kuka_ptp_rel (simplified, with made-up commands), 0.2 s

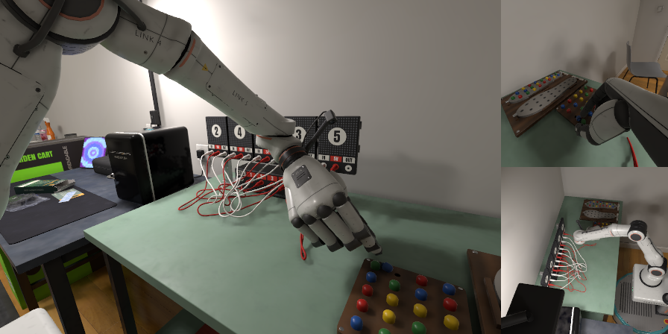R joints 9 27 96 -82 100 151, 559 -323 838, 24 -61 -76, -92 -39 2, 6, tips 21 47 176, 24 87 177, 7 62 105, -14 57 93, -30 56 84. Torso joints 328. Base. Camera 131 -386 1097, 77 58 -28, 59 -81 -6

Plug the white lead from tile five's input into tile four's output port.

PTP_REL {A1 0.97, A2 -3.26, A3 3.40, A4 1.46, A5 -5.70, A6 -3.71}
GRIP(0.0)
SET_thumb({thumb_x -0.1, thumb_y -5.2, thumb_z 1.7})
SET_index({index_x -0.5, index_y 2.5, index_z 1.8})
SET_middle({middle_x -0.8, middle_y 0.0, middle_z -0.5})
SET_ring({ring_x -0.5, ring_y -0.1, ring_z 1.7})
SET_little({little_x -0.7, little_y 0.0, little_z 0.8})
